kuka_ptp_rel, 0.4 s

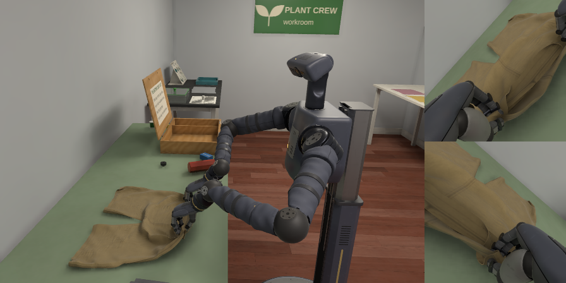R joints 71 23 -102 104 25 -80 100, 522 -35 817, 8 0 -100, 99 -8 8, 2, tips 17 43 121, 21 60 125, 4 59 125, -12 56 122, -28 57 110. L joints 49 59 -65 112 47 -52 34, 534 219 869, 5 -3 -100, -92 38 -6, 0, tips 16 -42 122, 22 -57 126, 4 -55 125, -13 -50 122, -28 -51 109. Torso joints 692. Base. Camera 414 1288 1588, 2 -94 -33, -100 -3 2

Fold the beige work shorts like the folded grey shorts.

R: PTP_REL {A1 2.56, A2 4.25, A3 1.36, A4 5.79, A5 2.06, A6 -0.37, A7 -3.04}
R: GRIP(0.0)
R: SET_thumb({thumb_x 0.0, thumb_y 0.6, thumb_z -1.1})
R: SET_index({index_x -0.2, index_y -1.9, index_z -0.5})
R: SET_middle({middle_x 0.0, middle_y -1.2, middle_z -0.1})
R: SET_ring({ring_x -0.1, ring_y -1.7, ring_z 0.2})
R: SET_little({little_x -0.1, little_y -1.7, little_z 0.0})
L: PTP_REL {A1 -0.19, A2 2.30, A3 1.19, A4 4.02, A5 -1.18, A6 -2.64, A7 3.81}
